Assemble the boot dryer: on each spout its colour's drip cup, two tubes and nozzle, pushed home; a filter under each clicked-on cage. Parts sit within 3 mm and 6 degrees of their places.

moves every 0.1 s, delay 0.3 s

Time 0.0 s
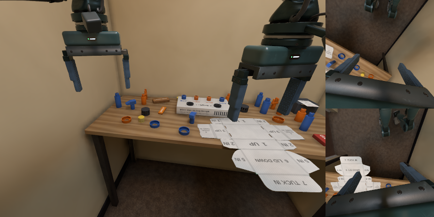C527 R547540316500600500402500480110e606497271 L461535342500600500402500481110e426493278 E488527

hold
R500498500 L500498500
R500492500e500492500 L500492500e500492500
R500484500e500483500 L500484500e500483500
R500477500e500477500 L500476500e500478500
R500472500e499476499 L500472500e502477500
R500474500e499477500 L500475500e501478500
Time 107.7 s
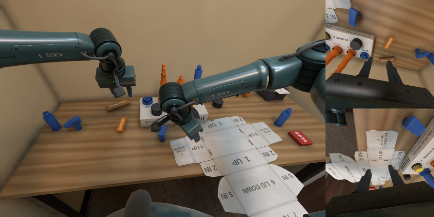C541 R525605334538590521451500587048e576534319 L463583362496593536401500489039e406521295 E492541

B492485509
B491482510
B490480511
B489478512
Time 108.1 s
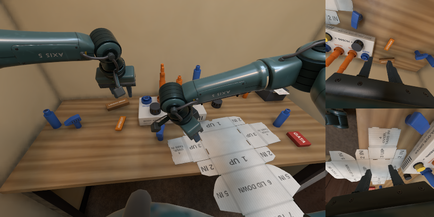C541 R525605334538590521451500587048e576534320 L463583362496593536401500489039e406521296 E492541

B488476513
B487475514
B486472516
B485470517
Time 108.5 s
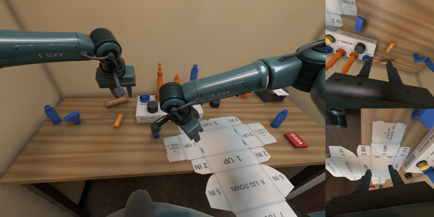C541 R525605334538590521451500587048e575534320 L462583362496593536401500489039e405521296 E492541

B485469517
B484467518
B483465519
B482464520
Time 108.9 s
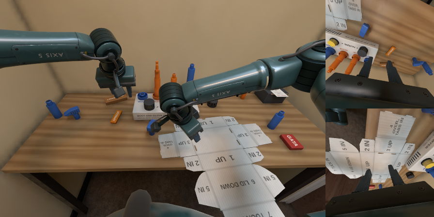C541 R525605334538590521451500587048e575534320 L462583362496593537401500489039e405521297 E492541

B482463521
B481462522
B481461522
B480460522
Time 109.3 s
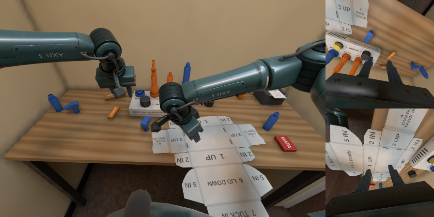C541 R525605334538590521451500587048e575534320 L462583362496593537401500489039e405521297 E492541

B480459522
B480458523
B480458523
B480458523
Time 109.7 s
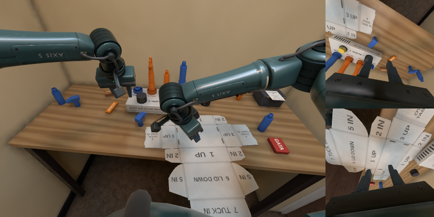C541 R525605334538590521451500587048e574534320 L462583362496593537401500489039e404521297 E492541

B479458524
B479458524
B479458524
B480458523
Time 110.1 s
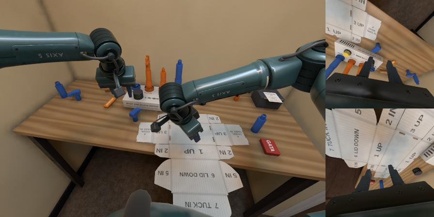C541 R525605334538590521451500587048e575534320 L462583362496593537401500489039e404521297 E492541

B480458523
B480459523
B480460522
B481460522
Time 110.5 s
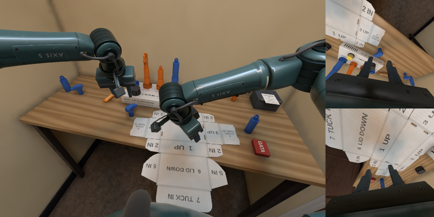C541 R525605334538590521451500587048e574534320 L462583362496593537401500489039e404521297 E492541

B481461521
B482462521
B482464520
B483466519
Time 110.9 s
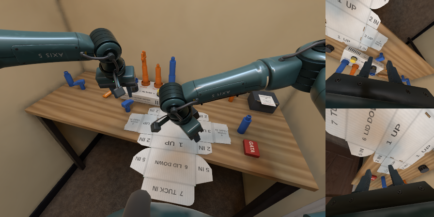C541 R525605334538590521451500587048e574534320 L462582362496593537401500489039e404521297 E492541

B484467519
B485468518
B485470517
B486472516
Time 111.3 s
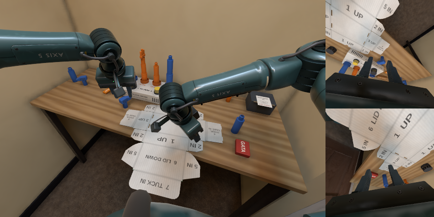C541 R525605334538590521451500587048e575534320 L462583362496593537401500489039e405521297 E492541

B487474515
B488476513
B488477512
B489479511
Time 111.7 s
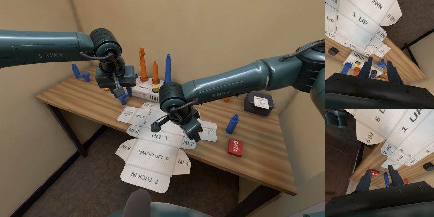C541 R525605334538590521451500587048e575534320 L462582362496593537401500489039e405521297 E492541

B491481511
B492484509
B493487508
B494489506
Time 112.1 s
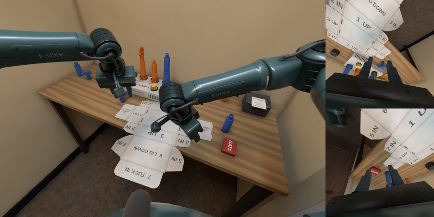C541 R525605334538590521451500587048e575534320 L462582362496593537401500489039e405521296 E492541

B496491505
B497493503
B498496502
B500498501
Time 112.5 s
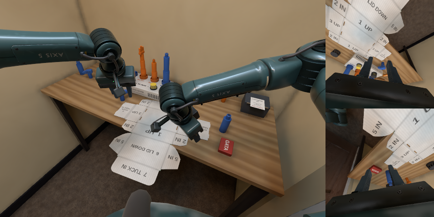C541 R525605334538590521451500587048e576534320 L462583362496593537401500489039e406521296 E492541

B506496501
B515490500
B526481500
B535474500
